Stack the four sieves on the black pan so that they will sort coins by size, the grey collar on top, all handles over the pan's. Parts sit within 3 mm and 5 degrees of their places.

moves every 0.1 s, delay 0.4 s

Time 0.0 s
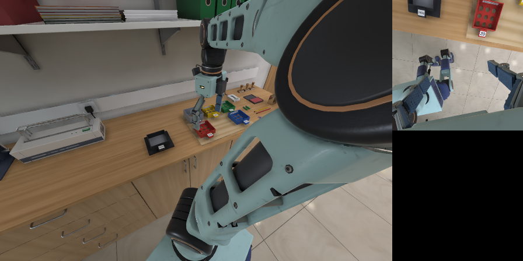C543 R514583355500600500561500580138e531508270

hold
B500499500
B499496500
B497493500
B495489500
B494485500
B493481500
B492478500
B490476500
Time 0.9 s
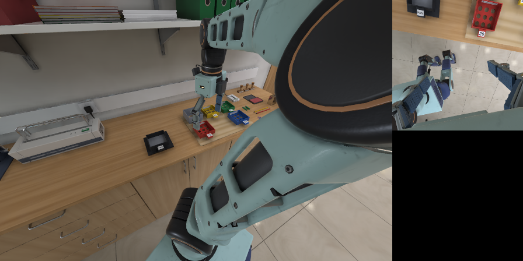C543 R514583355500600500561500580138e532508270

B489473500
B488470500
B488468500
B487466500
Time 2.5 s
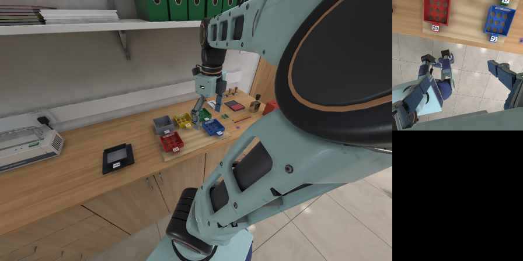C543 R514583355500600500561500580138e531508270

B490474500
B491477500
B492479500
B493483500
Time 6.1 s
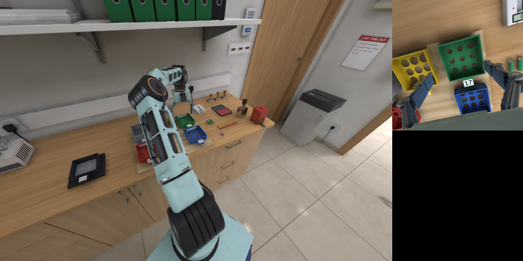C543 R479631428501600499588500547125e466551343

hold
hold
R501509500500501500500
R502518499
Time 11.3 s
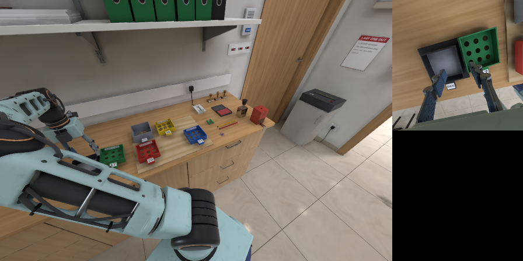C543 R376624342500600500589500547054e431538275

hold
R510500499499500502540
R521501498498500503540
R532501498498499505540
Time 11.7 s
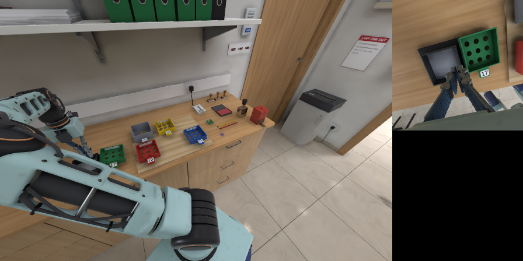C543 R376624342500600500589500547004e431538275

R539503497497499506540
R541506496496499507535
R537508497497500506500e523480501
R526512498
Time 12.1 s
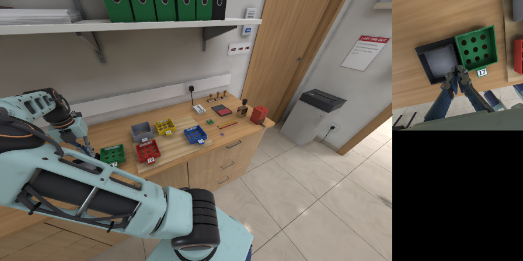C543 R380624342498600499589503546008e434535274

R515514498499500500500
R507510499
R502503501
hold
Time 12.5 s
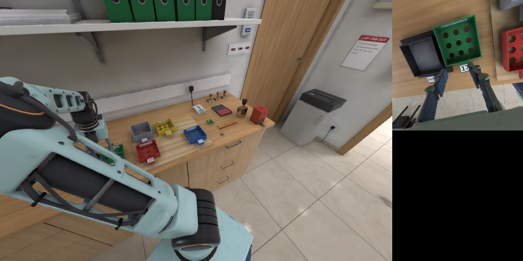C543 R397627341487599494587514547056e445523274

hold
R499507499
R497515498
R497519498
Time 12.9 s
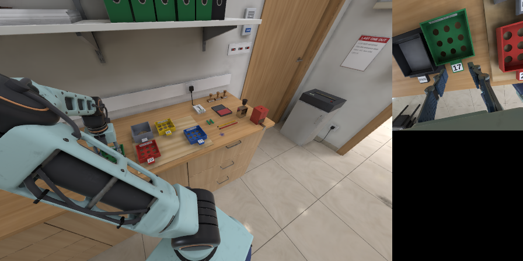C543 R402631340487599493587515547056e446523275

R497519498
R498517499
R499513500
R499507500
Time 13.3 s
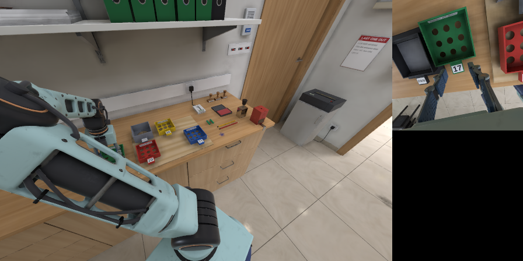C543 R401633340487599493587515547056e445524275

hold
hold
hold
R500500500500499500460
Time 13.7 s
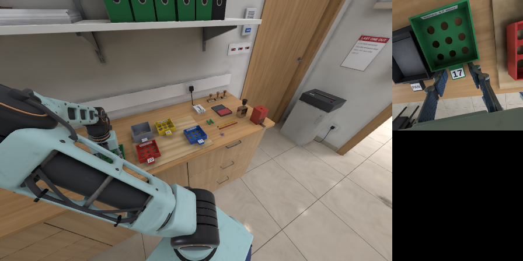C543 R400641340487599493587514547056e442527277

R500500500500499500460
R500500500500500500460
R500500500500500500460
R500500500500500500463
hold
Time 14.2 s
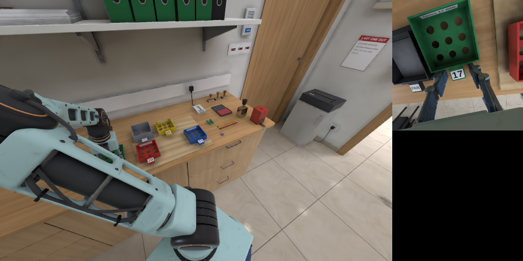C543 R400642339487599493587514547056e441527277

hold
hold
R500495500
R500486500e504496495
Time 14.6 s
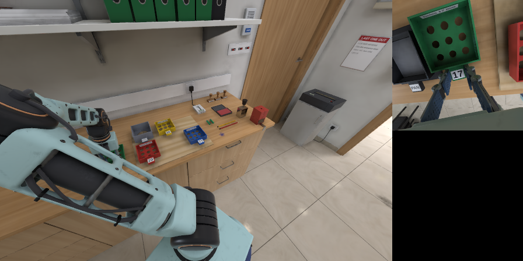C543 R400642339487599493587514548033e441527277

R498475498e507494491
R494466496501500498500
R487465491502501496500
R477471483503501495500
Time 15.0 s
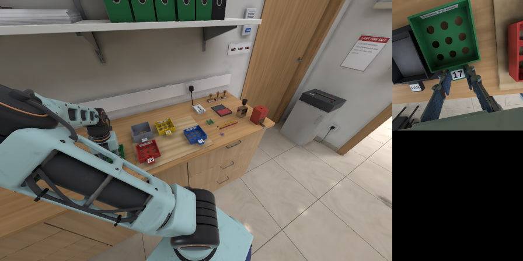C543 R400641339487599493587514547032e442526277

R468482477503500494500
R464493475503500494500
R465502475502500496500
R469506478502501498500e483517487
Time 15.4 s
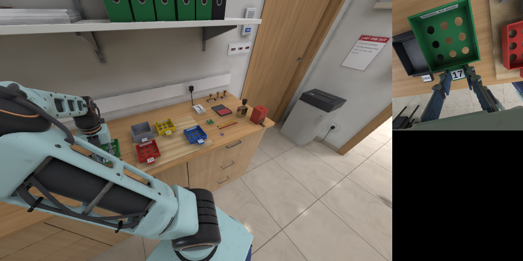C543 R397628337490599494588512547032e445524271

R475510483501501499500
R483513488
R492511494
hold
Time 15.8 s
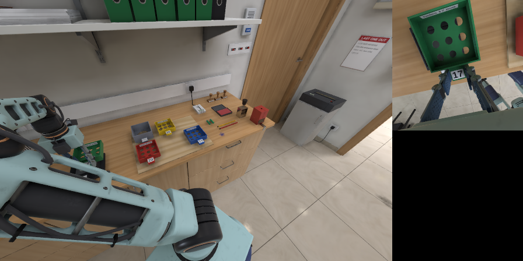C543 R383624327499600499588502547032e440529264

hold
hold
R500505501
R499509501
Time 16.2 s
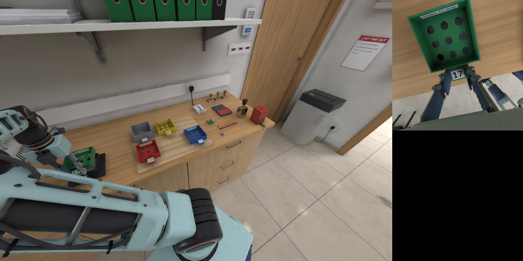C543 R375628321500600500589500546032e435534261

R499510501
R500508500
R501507500
R500506500
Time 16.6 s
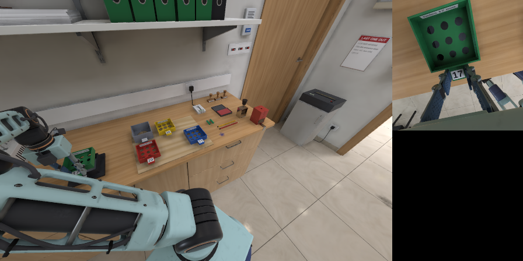C543 R375629321500600500589500546032e434534262

R500503500
hold
hold
R500502500500500500540
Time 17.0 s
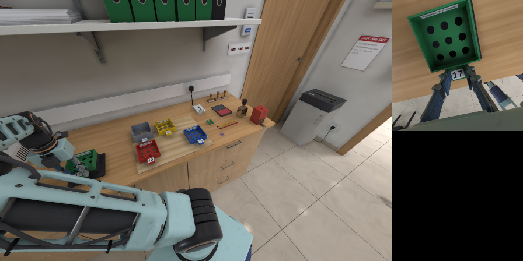C543 R374633321500600500589500546032e433536262

R500502500500500500540
R499501500500500500540
R500499500499500500540
R500500500499500500540
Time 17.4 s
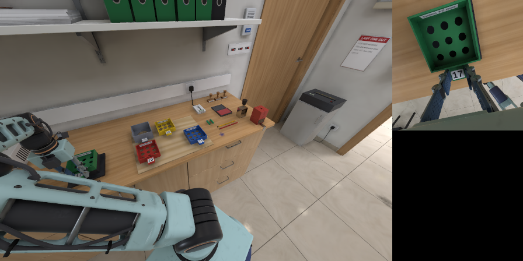C543 R374634321500600500589500546032e433536262

R500500500500500501540
R500500500500500500539
R500499500500500500500
hold
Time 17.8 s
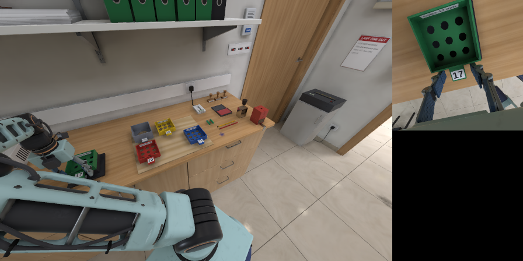C543 R374634321500600500589500546072e433536262

hold
R502495501
R504485501
R516482505
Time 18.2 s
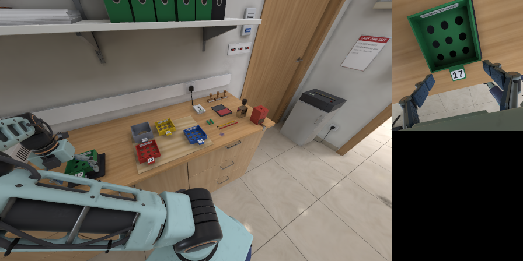C543 R374634321500600500589500546121e433536262

R533488511e516483498
R545494517
R548498520
R549500524
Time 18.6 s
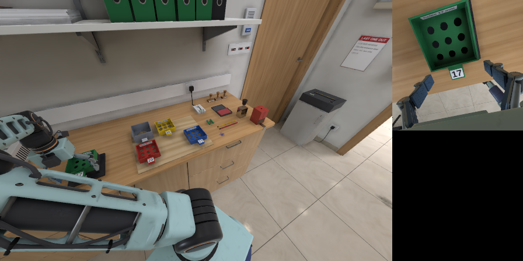C543 R375633321500600500589500546125e435534262

R548501527
R547502529e511491513
R546502532501500499500e508494515
R543503534e506496519
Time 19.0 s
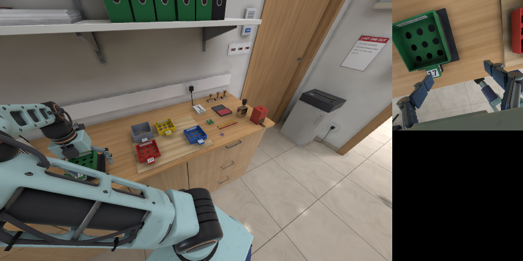C543 R393628328499600500589501546125e443526263

R542504536e503498523
R539506537e500501525
R534507536e497504526
R526510530
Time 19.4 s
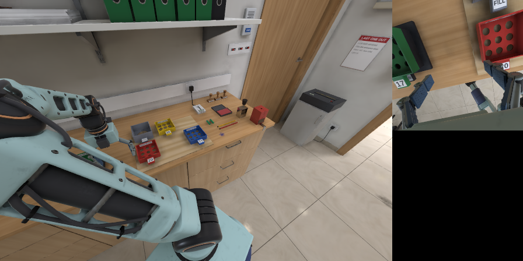C543 R411629339499600499589501546125e449521270

R518512522
R510510513
hold
hold
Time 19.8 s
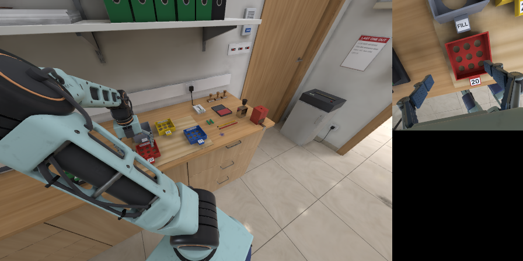C543 R430631357499600500589501547125e449521281

hold
R500500500
R500505500
R500514500
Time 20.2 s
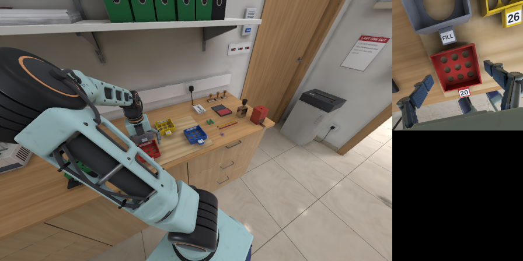C543 R436635363500600500589500546125e448523287

R500519500
R500518499
R501513499
R500506500
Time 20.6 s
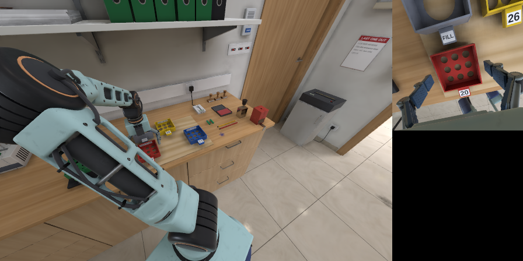C543 R435636363500600500589500546125e447523287

hold
hold
hold
R500500500500500500460
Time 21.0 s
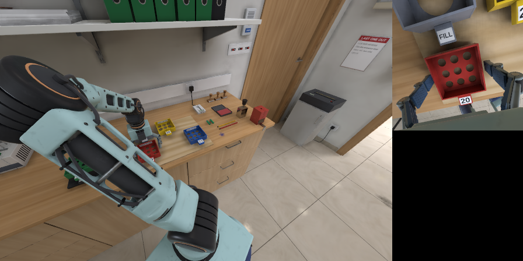C543 R436643363500600500589500546125e445526290

R500500500500500500460
R500500500500500500460
R500500500500500500460
R500500500500500500490
R500500500500500500490
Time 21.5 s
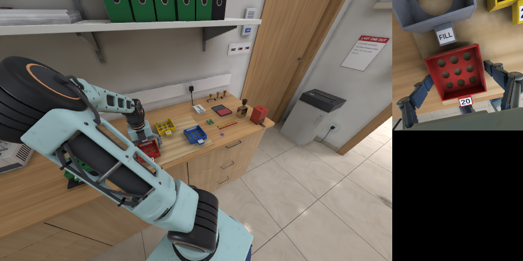C543 R435644363500600500589500546125e445526290

R500495500500500500490
R500485499
R492475497e504494488
R480471493
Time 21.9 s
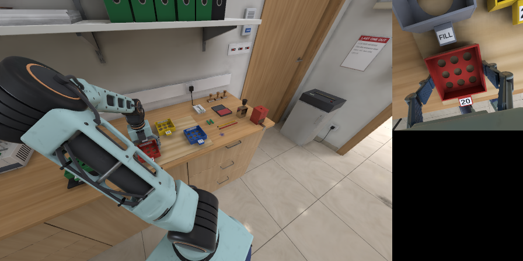C543 R435644363500600500589500546109e445526290

R468473489
R460478486
R455483484
R454487483
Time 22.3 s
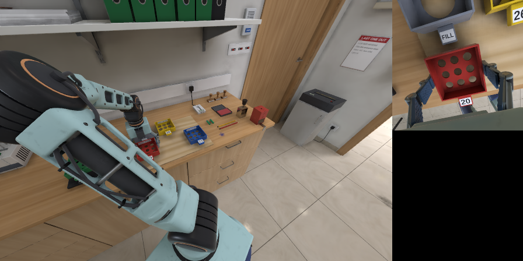C543 R435639363500600500589500546109e447524287

R454489483e487510489
R452489483e485512490
R453490483e486512493
R453491483e486513495
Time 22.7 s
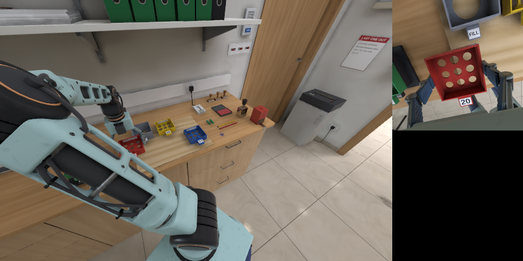C543 R417627357500600500589500546109e445524280

R454493483
R452494482
R455498484
R458502485
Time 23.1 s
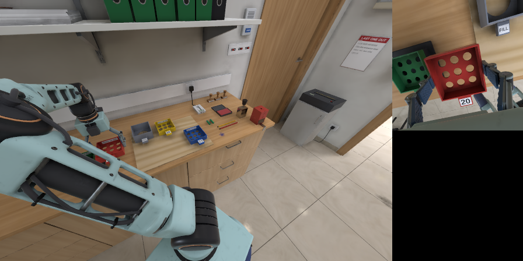C543 R397622349501600500589499546109e439529275

R467507489
R479512493
R490511497
R496506499
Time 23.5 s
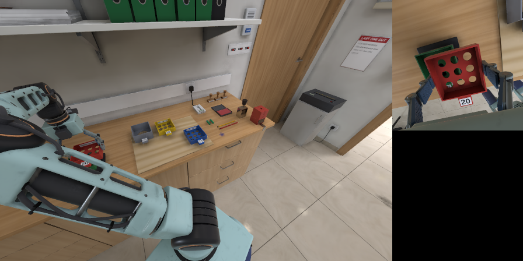C543 R376620341501600500589499546109e432536275

hold
hold
hold
R500501500
